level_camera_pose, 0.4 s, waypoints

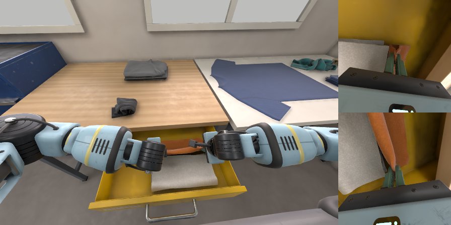R 161 488 249, -5 90 44, -10 -44 89, 6. L -58 492 227, -5 89 45, -8 -45 89, 6. Base. Head -6 46. Camera 1208, 0 72 70, 100 0 0
R540622312495590544490456589006 L485623307495589545492455589006 B500500500 E500500

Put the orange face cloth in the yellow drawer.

R541624309495588546490453588005 L486624304495588547492453588006 E500499
